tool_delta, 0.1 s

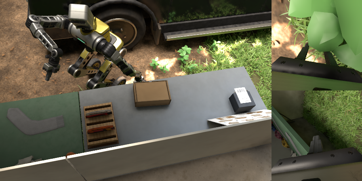R -555 1373 868, -41 74 -53, 46 67 59, 0. L 138 2029 1235, 12 99 2, -67 10 -73, 50. Base. Camera 2146, 4 87 50, 100 -5 0

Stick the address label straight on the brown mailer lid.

R500500500500500500501 L506501500501500501499 B500500500
